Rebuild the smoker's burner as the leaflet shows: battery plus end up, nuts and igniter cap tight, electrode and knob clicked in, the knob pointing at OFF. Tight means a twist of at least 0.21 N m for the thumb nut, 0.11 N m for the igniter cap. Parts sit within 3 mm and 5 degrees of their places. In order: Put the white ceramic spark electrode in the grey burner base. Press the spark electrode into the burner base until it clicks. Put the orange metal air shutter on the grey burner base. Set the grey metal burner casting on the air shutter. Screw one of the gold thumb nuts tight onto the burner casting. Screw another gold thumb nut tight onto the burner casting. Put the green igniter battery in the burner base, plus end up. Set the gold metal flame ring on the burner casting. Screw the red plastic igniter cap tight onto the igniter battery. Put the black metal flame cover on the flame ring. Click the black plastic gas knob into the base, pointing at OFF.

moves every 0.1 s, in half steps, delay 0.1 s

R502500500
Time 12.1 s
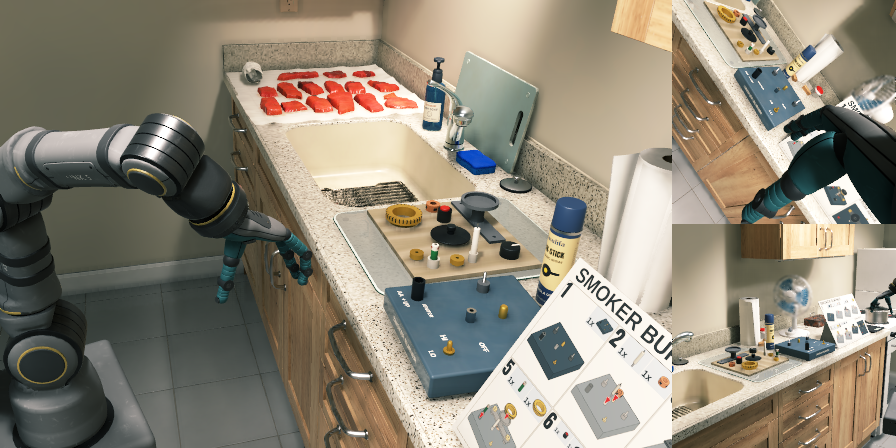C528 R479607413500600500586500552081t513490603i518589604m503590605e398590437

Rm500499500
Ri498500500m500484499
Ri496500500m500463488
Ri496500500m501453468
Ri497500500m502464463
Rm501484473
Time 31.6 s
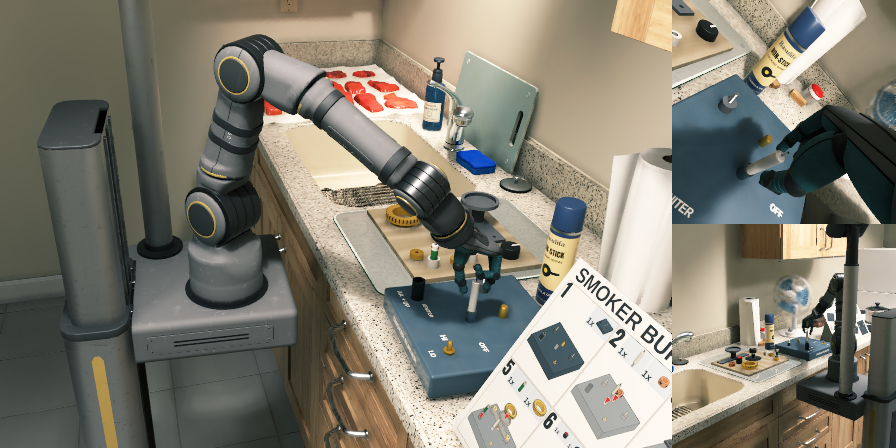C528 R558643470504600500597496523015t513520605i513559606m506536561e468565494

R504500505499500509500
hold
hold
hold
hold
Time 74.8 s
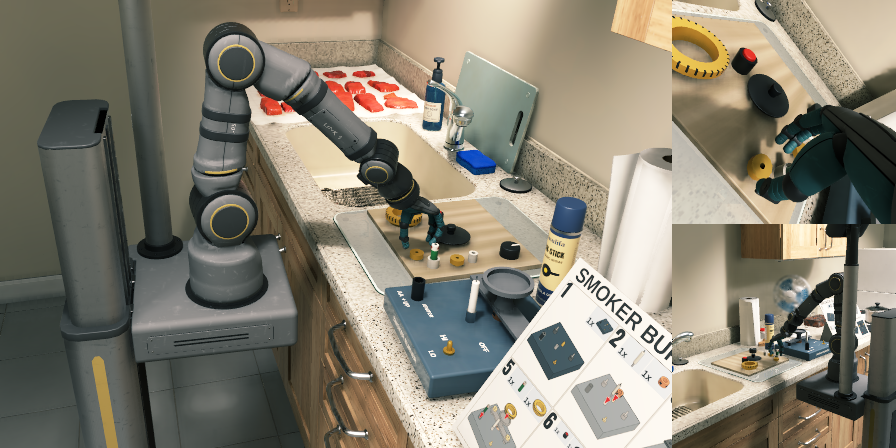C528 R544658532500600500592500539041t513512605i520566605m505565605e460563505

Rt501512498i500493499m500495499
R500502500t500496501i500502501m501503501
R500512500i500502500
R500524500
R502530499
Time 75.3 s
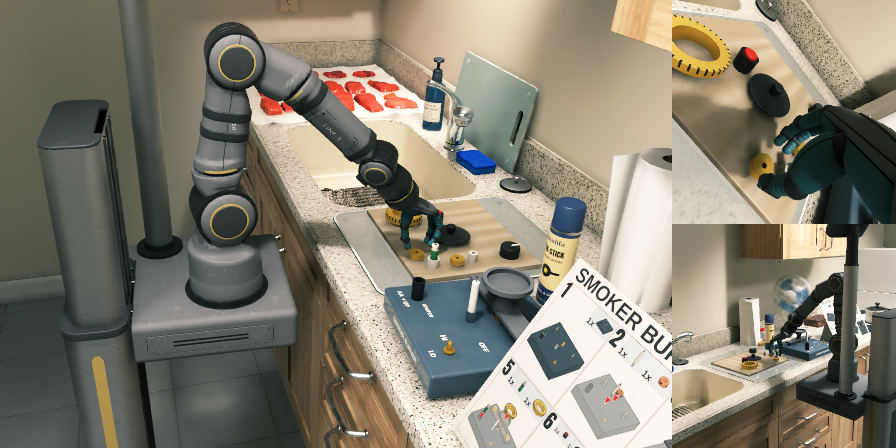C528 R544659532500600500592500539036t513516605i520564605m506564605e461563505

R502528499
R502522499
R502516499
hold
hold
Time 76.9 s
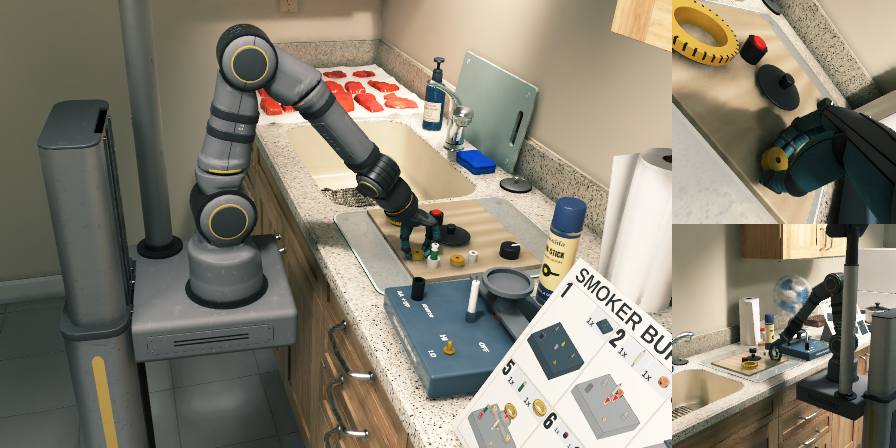C528 R544665532500600500592500539024t513521605i520558605m506557605e465564506

Rt501513497i499495499m499495498
R500492500t500511497m500494498
R500482500
R500468500
R502460499
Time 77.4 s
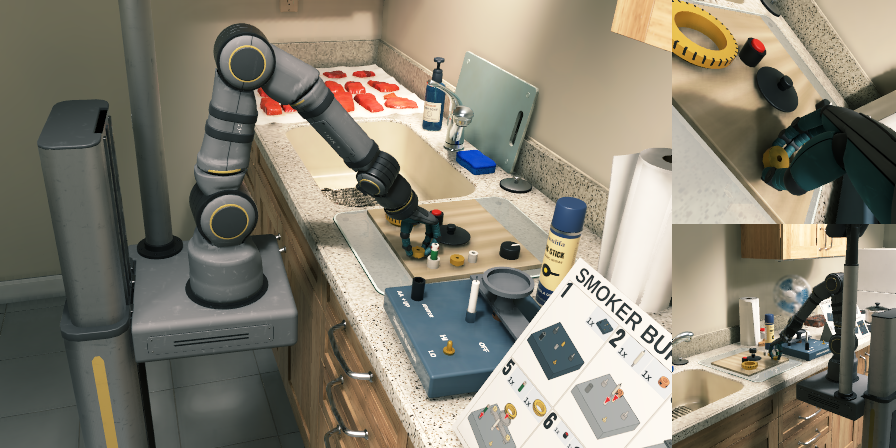C528 R544663533500600500592500539021t513524604i520557605m505557605e464564506

R501468497
hold
R501496497
hold
hold
R503476497501502502500
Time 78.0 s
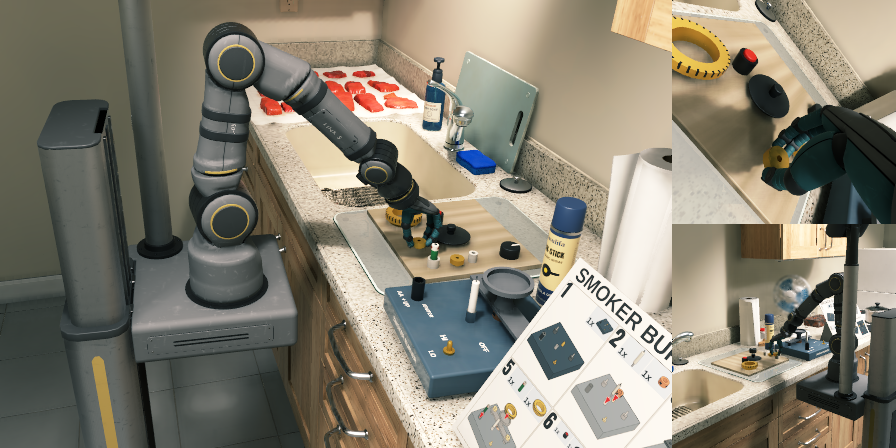C528 R544658532500600500592500539021t513524604i520557605m505557605e460563505

R509454489501504502500
R524434465500510500500
R538434439500512500500
R555452414500514500500
R565474398500512500500
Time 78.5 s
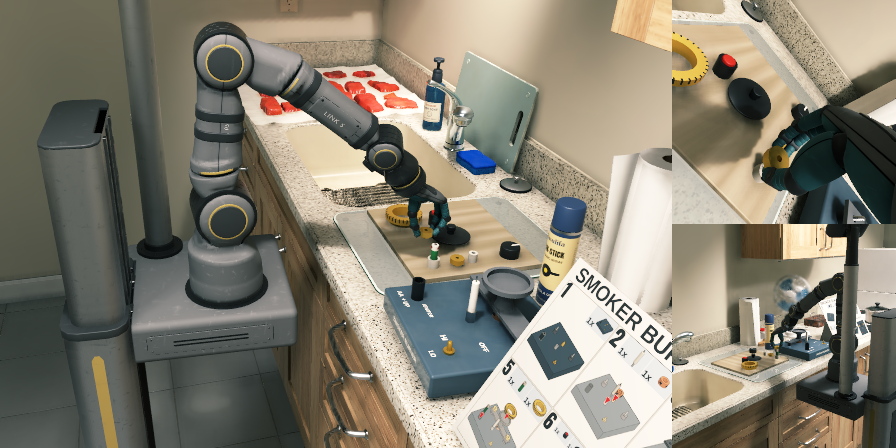C528 R547649527500600500594500535021t513524604i520557605m505557605e457563503

R571492390500512500500
R571498390500512500500
R564500401500510500500
R555500414499510498500
R544500430
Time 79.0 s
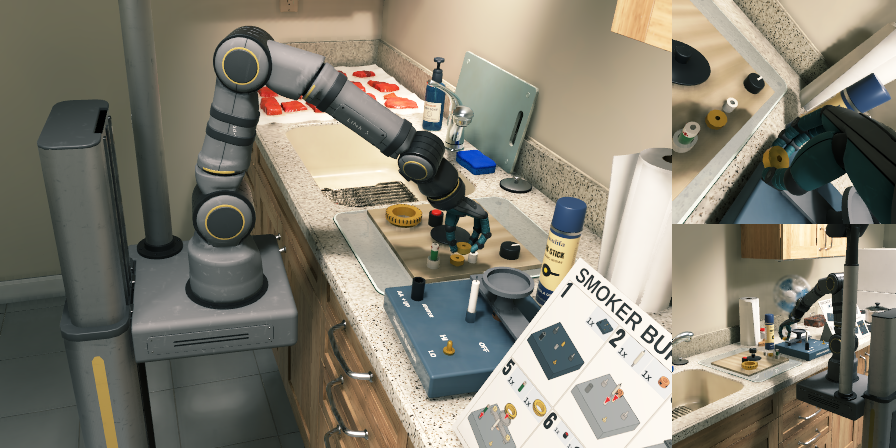C528 R561646505499600500596501526021t513524604i520557605m505557605e467564503

R534500444499506498500
R520500466
hold
hold
hold
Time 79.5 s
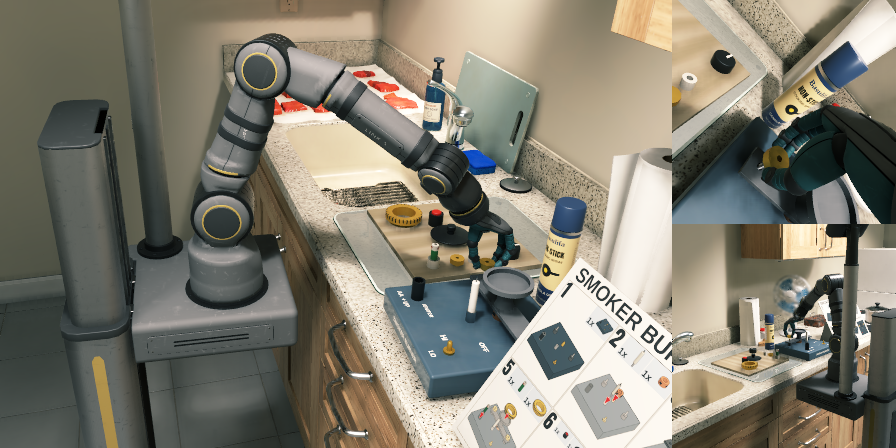C528 R568646494500600500597500523021t513524604i520557605m505557605e474566502

hold
hold
hold
R501498502
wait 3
R499506498t499509498i500495499
R499510498501500497500
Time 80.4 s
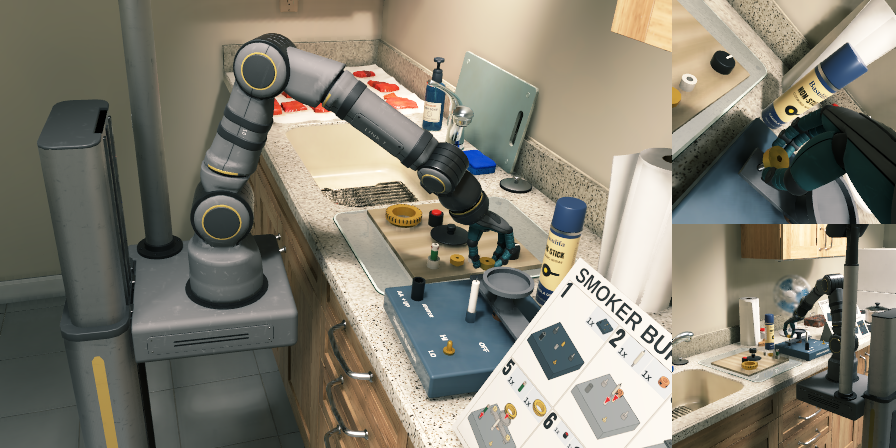C528 R568646494500600500597500523021t513524604i520557605m505557605e474566503

R499514498
R500516500501500497500
R500518500
R500520500
R499514498t501510497i499496499
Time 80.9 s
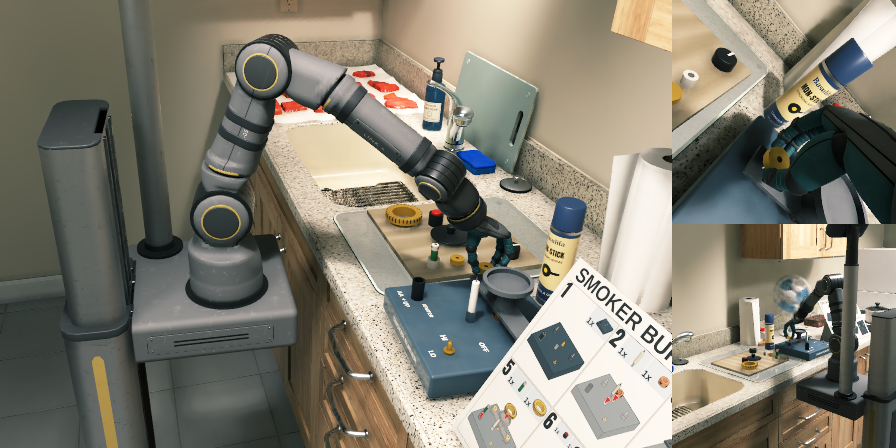C528 R568649494502600501597498523021t512523604i520556605m505557605e475566502

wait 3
Rt501507498i499496499m500494498
Rt500502500i500499500m500498500
Rt500499500i500501500m500501500
Rt500499500i500501500
Rt500498500i500502500m500502500
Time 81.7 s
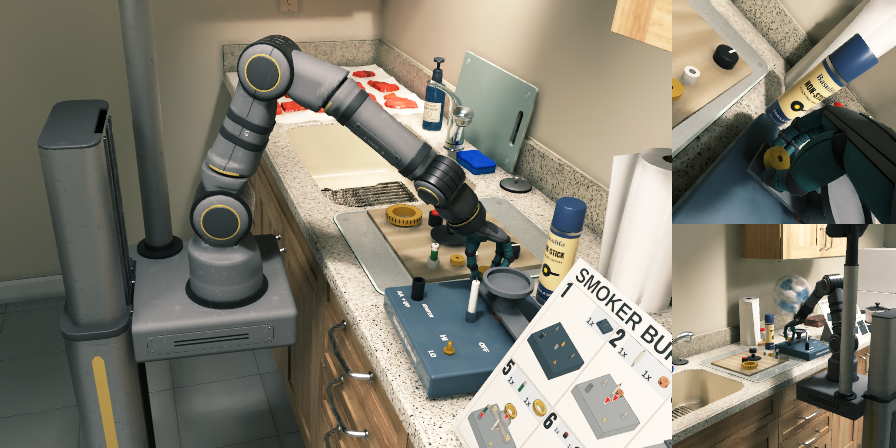C528 R567650494502600501597498523023t512523604i520558605m505559606e475567502

Rt500498500i500502500m500502500
Rt500498500i500502500
R502500499
R505500503t500498500
R516496518499500503500t501498500i500499500m500499500
R522494533
R496494533499500503500
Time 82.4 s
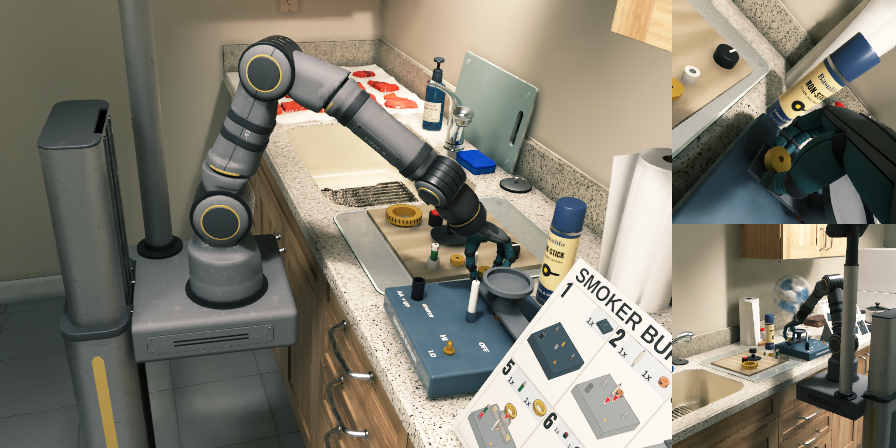C528 R568650495501600501597499523028t512520604i520561605m505561606e476567502

R464498518
R463498489
R485498461
R504500444m500499499
R512502437
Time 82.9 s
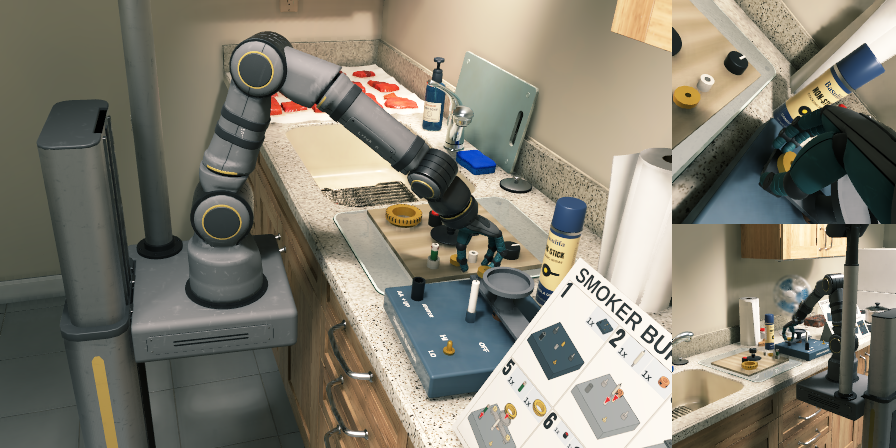C528 R565650497500600500597500523031t512519604i520560605m506565607e473566503

R530502456m499492498
R547502484i498494499m499494498
R539500516i498493499m500499500
R515500537i499498499
R496498546i499500500
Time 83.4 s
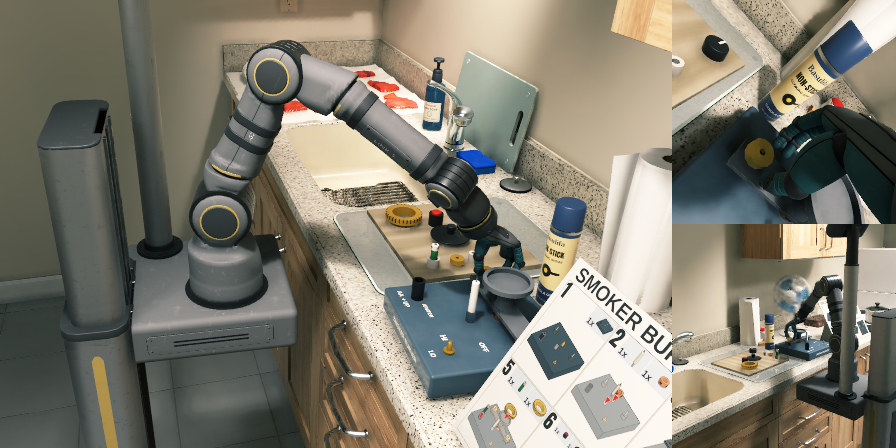C528 R571650490500600500597500523028t512519604i520560605m505559605e480568502

R491498549i500501500
R472500541t507504500
R453500524t508508500
R461500490t505507500
R485500461t500502500
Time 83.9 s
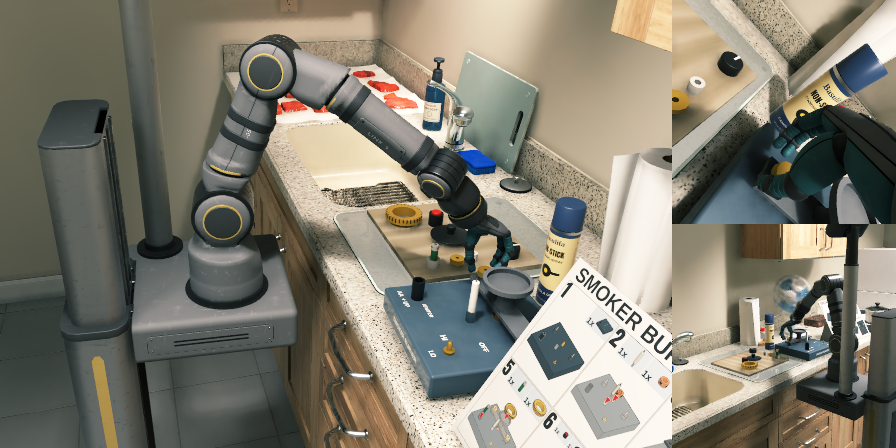C528 R567650499500600500597500523030t513518604i520560605m506560605e474566503

R504500444t499499500
R512502435
R530502456t499499500m498492498
R547502484i499494500m499494499
R539500516i499493500m500499500
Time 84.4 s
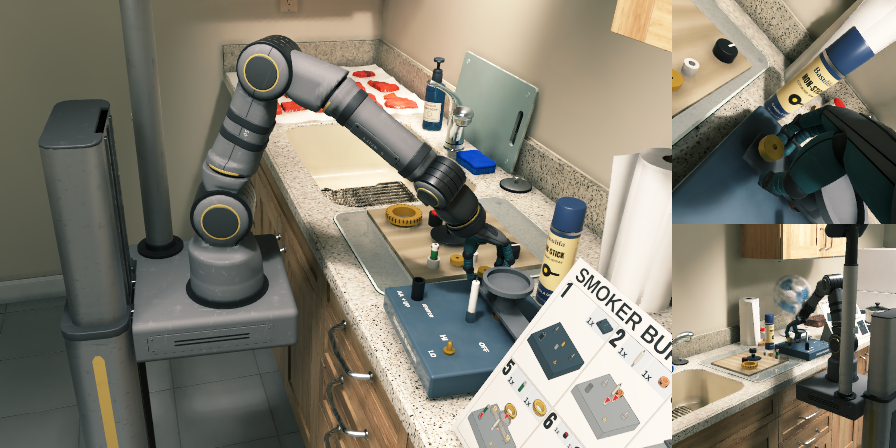C528 R567650490500600500597500523032t513519604i521566606m506561605e476567501

R515500537i500498500
R496500546
R491498549i500501500m500501500
R472500541t506504500
R453500524t507508500
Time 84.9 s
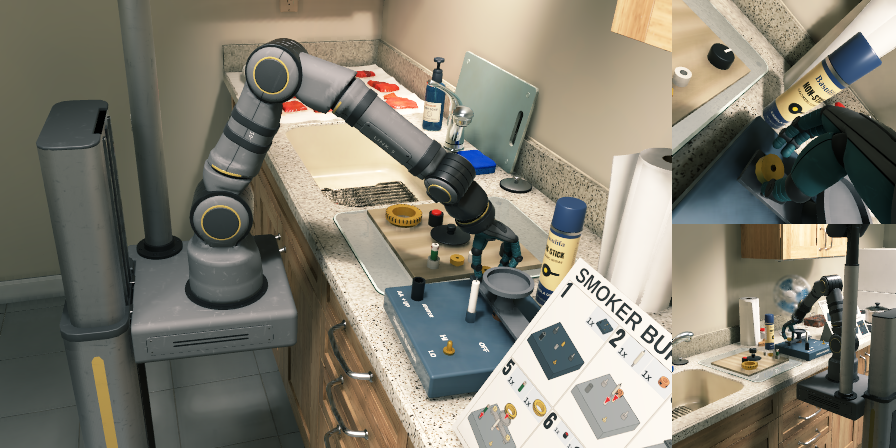C528 R570650495500600500597500523035t507512605i520560605m506560605e478568503

R461500490
R485500461t501502500
R504500444t499500500
R512502435t499499500
R530502456m498492499e537514502
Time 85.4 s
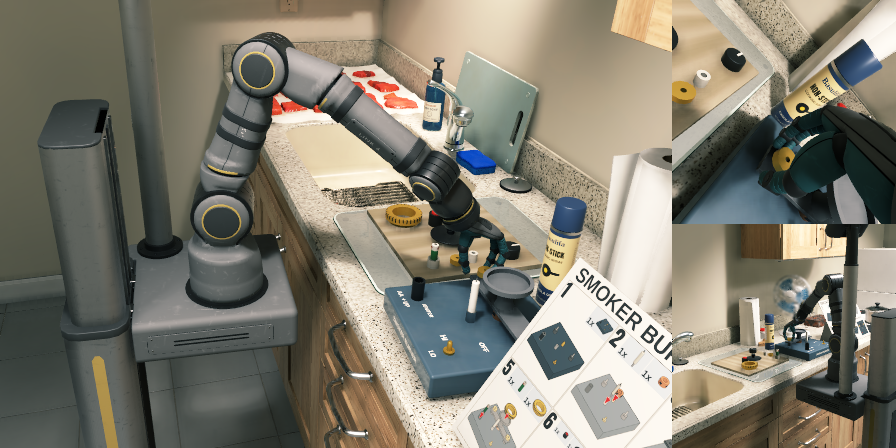C528 R565650495500600500597500523032t514519605i520561606m507567606e473566502

R547502484i498493499m499494499
R540500518i499492499m500499500
R515500537i500498500
R498498545
R491498549i500501500
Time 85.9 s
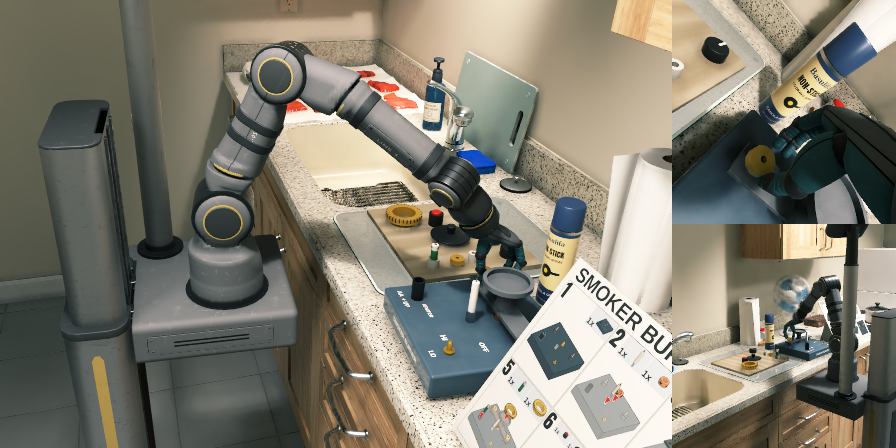C528 R572650492500600500597500523030t511517605i520559605m505559605e480568503

R472500543t506504500
R451500525t507508500
R461500490t504507499
R485500461t500502500
R504500442t499500500
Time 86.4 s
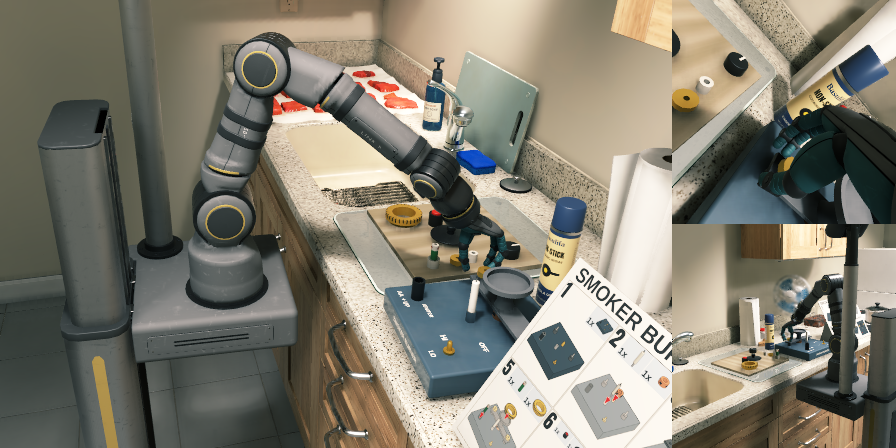C528 R565650498501600500597499523029t514519605i520560605m505560605e473566504

R512502435m499496499
R530502456m499492498
R547502484m499494498
R540500518i499493499m500499500
R515500537i500498500
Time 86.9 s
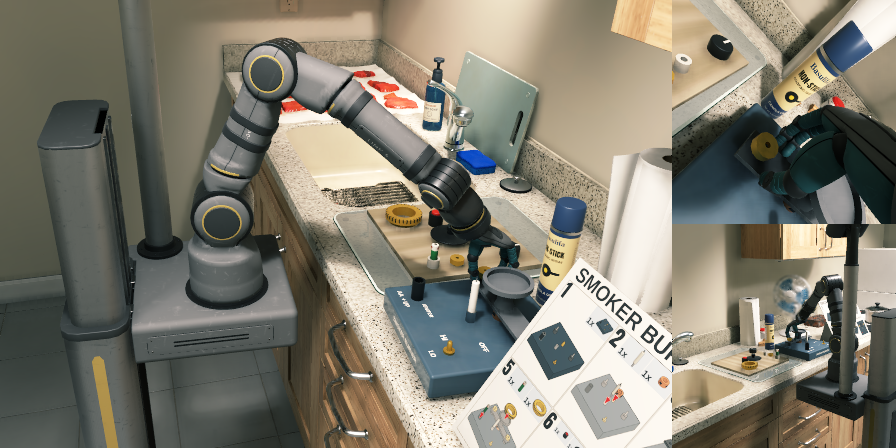C528 R569650489500600500597500523029t513519605i520561605m505559605e478568503

R499498547
R491498549i500501500
R472500541t506504500
R451500525t508508500
R461500490t504507499
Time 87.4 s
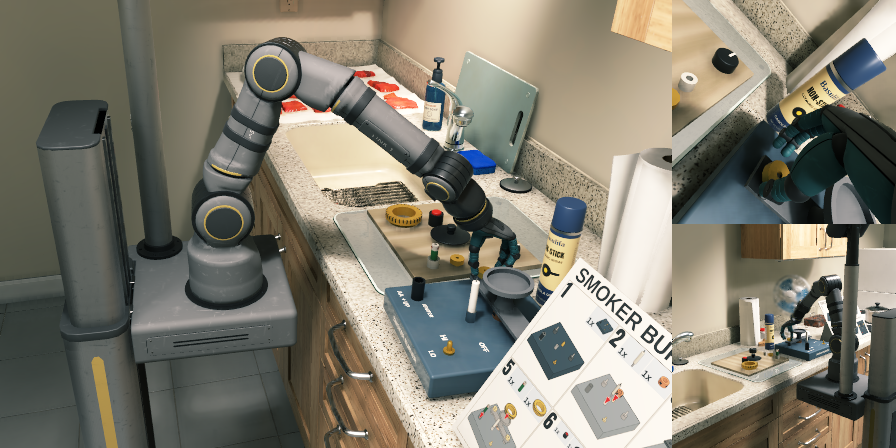C528 R570650498500600500597500523034t510514605i520560605m506560605e477567504

R485500461t500502500
R504500442t499500500
R507502434
R502500449m498492498
Ri498493500m499493498
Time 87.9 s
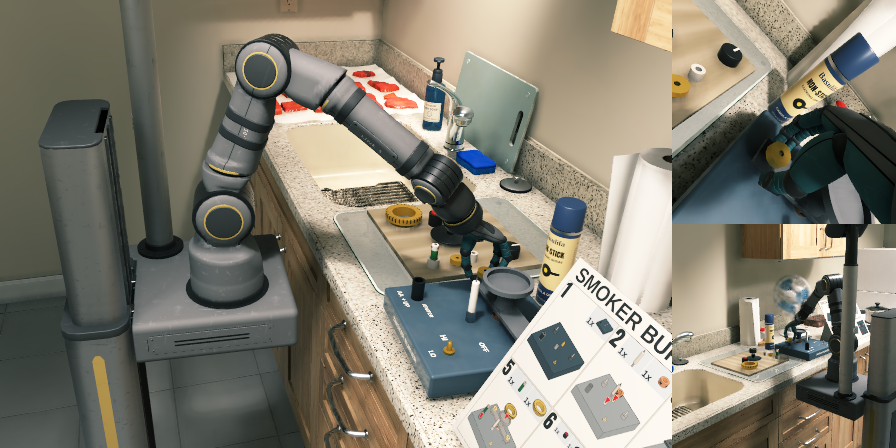C528 R566650492500600500597500523034t513519605i522566606m506564606e475566503

Ri498490499m500499499
Ri499489499m500501500
Ri499489499
Ri499490499
Ri500491498
